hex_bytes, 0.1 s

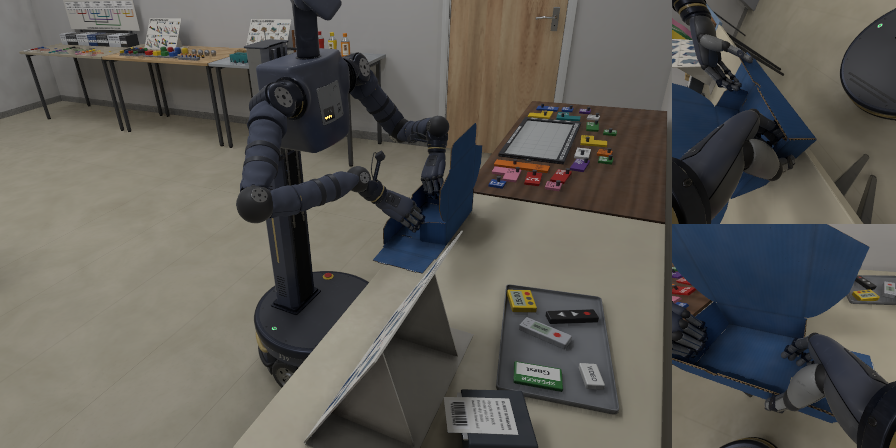R 169 737 1374, 24 81 54, 86 8 -51, 70, tips 15 5 126, 21 87 126, 6 91 125, -14 89 122, -28 91 109. L 290 761 1564, 29 96 2, 55 -19 81, 12, tips 15 -33 124, 21 -62 125, 4 -59 124, -12 -57 121, -27 -59 110. Base. Camera 1543, -3 48 88, 100 6 0

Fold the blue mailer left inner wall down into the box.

8008008007F97F58146077FB8138018037E98008017E57FF800800800800800800800800800800800800FF0800800800800800800800800800800800800800800800800800800
